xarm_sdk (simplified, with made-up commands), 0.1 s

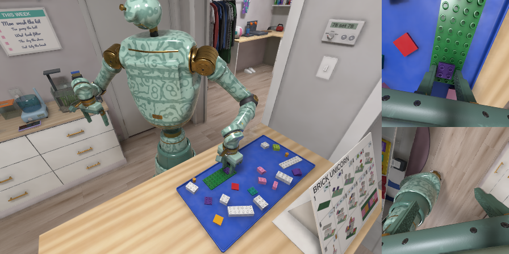R 241 -336 148, -3 0 -100, 0 -100 0, 110. L 260 401 29, 1 1 -100, -60 -80 -1, 35. Base. Camera 826 426 686, -76 -27 -60, -32 95 -3
right.set_servo_cartesian([241.2, -335.5, 148.2, 180.0, 1.7, -0.2])
right.set_gripper_position(850)
left.set_servo_cartesian([259.9, 401.3, 29.0, -179.2, 0.1, -36.9])
left.set_gripper_position(274)
base.move(0.0, 0.0, 0.0)

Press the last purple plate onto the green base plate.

right.set_servo_cartesian([240.9, -335.8, 148.1, 180.0, 1.7, -0.1])
left.set_servo_cartesian([259.8, 401.0, 30.2, -179.1, 0.1, -36.8])
base.move(0.4, 0.0, 0.0)
